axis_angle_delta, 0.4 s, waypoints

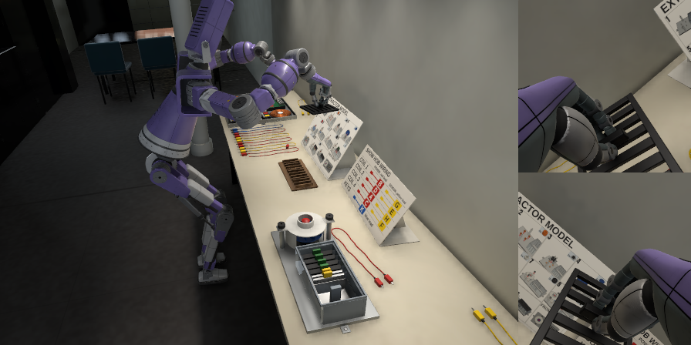R 544 -318 368, 0 0 -100, 99 15 0, 5, tips 15 36 124, 23 55 126, 6 57 125, -11 43 56. L 539 322 274, 0 0 -100, -99 15 0, 5, tips 16 -37 124, 24 -57 125, 7 -57 125, -10 -42 56. Base. Camera 61 -1703 883, 13 86 -49, 98 -19 -6

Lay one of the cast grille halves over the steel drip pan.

right position: 0.0 0.0 0.1; rotation: 0.78 0.06 0.62 0.4; gripper: 0.0; thumb: 0.3 1.9 -0.7; index: -0.2 -1.1 -0.4; middle: -0.1 -0.7 -0.3; ring: 0.0 0.0 0.0
left position: 0.0 -0.1 0.1; gripper: 0.0; thumb: 0.3 -1.6 -0.5; index: -0.2 0.7 -0.2; middle: -0.1 0.7 -0.3; ring: 0.0 -0.1 -0.1
base: -0.2 -2.9 -1.1
